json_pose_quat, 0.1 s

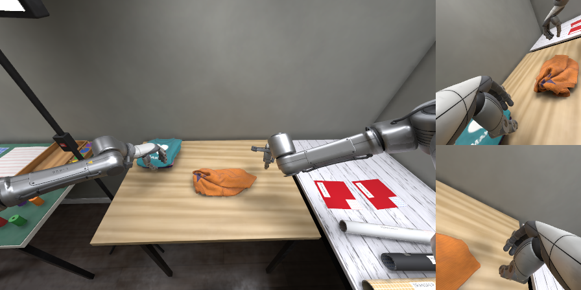R 653 -249 124, 0 0 -100, 95 -32 0, 29, tips 15 28 134, 25 73 135, 6 73 135, -12 74 131. L 649 255 136, 10 -17 -98, -77 61 -18, 29, tips 15 -28 135, 25 -73 136, 7 -74 136, -12 -74 131. Base. Camera 141 -2 677, 76 -2 -65, -3 -100 0
{"right": {"position": [0.653, -0.249, 0.124], "rotation": [0.000, 0.813, 0.582, 0.001], "gripper": 0.029, "thumb": [0.015, 0.028, 0.134], "index": [0.025, 0.073, 0.135], "middle": [0.006, 0.073, 0.135], "ring": [-0.012, 0.074, 0.131]}, "left": {"position": [0.649, 0.255, 0.136], "rotation": [0.006, -0.433, 0.896, -0.100], "gripper": 0.029, "thumb": [0.015, -0.028, 0.135], "index": [0.025, -0.073, 0.136], "middle": [0.007, -0.074, 0.136], "ring": [-0.012, -0.074, 0.131]}, "base": [0.000, 0.000, 0.000]}

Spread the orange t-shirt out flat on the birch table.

{"right": {"position": [0.653, -0.240, 0.115], "rotation": [0.000, 0.821, 0.571, 0.000]}, "left": {"position": [0.655, 0.240, 0.127], "rotation": [-0.007, -0.461, 0.880, -0.111], "index": [0.025, -0.074, 0.136]}}
